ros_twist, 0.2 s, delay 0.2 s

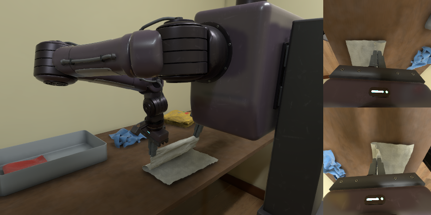R 365 -239 903, 22 14 -97, -97 -2 -23, 2. L 357 43 903, 22 -14 -96, 98 1 22, 2. Base. Camera -203 531 1271, 70 -67 -25, -68 -73 2

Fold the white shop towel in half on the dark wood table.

right_twist: {linear: {x: -0.076, y: -0.003, z: -0.079}, angular: {x: 0.02, y: -0.12, z: 0.00}}
right_gripper: {position: 0.001}
left_twist: {linear: {x: -0.075, y: 0.000, z: -0.075}, angular: {x: -0.05, y: -0.11, z: 0.05}}
left_gripper: {position: 0.001}
cmd_vel: {linear: {x: 0.000, y: 0.000}, angular: {z: 0.00}}
